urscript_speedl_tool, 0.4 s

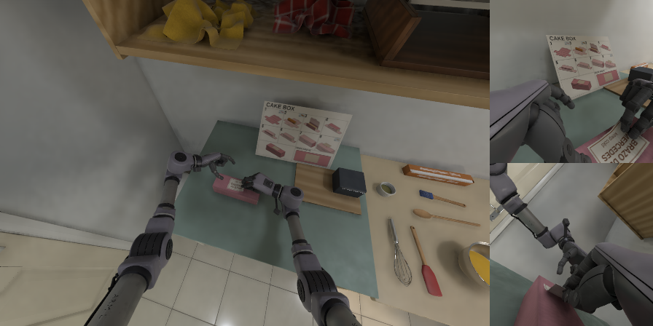R -2 693 321, -73 62 28, -55 -78 28, 0, tips 15 40 124, 21 49 125, 5 52 125, -12 43 56, -28 40 51. L -86 670 394, 58 79 -21, -51 16 -84, 52, tips 15 -1 124, 25 -92 125, 5 -44 74, -11 -40 66, -27 -37 60. Base. Head 0 57. Camera 786, 0 84 54, 100 0 0

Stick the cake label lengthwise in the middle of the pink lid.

speedl(in_tool([0.000, 0.000, 0.000, 0.00, 0.00, 0.00]), a=5) # right
rq_move(255) # right
set_thumb([0.000, 0.000, 0.000]) # right
set_index([0.000, 0.000, 0.000]) # right
set_middle([0.000, 0.000, 0.000]) # right
set_ring([0.000, 0.000, 0.000]) # right
set_little([0.000, 0.000, 0.000]) # right
speedl(in_tool([0.024, -0.007, 0.041, 0.00, 0.00, 0.00]), a=5) # left
rq_move(119) # left
set_thumb([0.000, 0.000, 0.000]) # left
set_index([0.000, 0.000, 0.000]) # left
set_middle([0.000, 0.000, 0.000]) # left
set_ring([0.000, 0.000, 0.000]) # left
set_little([0.000, 0.000, 0.000]) # left
set_base([0.000, 0.000, 0.000])
set_head([0.00, 0.00])
